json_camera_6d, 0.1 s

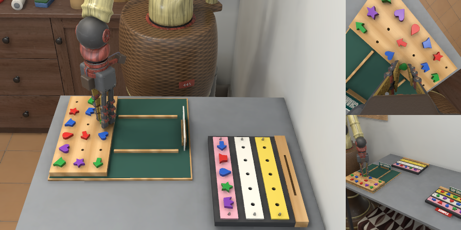R -202 6 1275, 0 77 64, -75 -43 51, 23. Base. Camera 871, 1 -77 -64
{"arm": {"position": [-0.202, 0.006, 1.275], "rotation": [-0.664, 0.478, -0.575, -0.748, -0.429, 0.507], "gripper": 0.023}, "base": [0.000, 0.000, 0.000]}

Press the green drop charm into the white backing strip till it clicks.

{"arm": {"position": [-0.197, -0.014, 1.258], "rotation": [-0.644, 0.491, -0.587, -0.765, -0.417, 0.491], "gripper": 0.014}, "base": [0.000, 0.000, 0.000]}
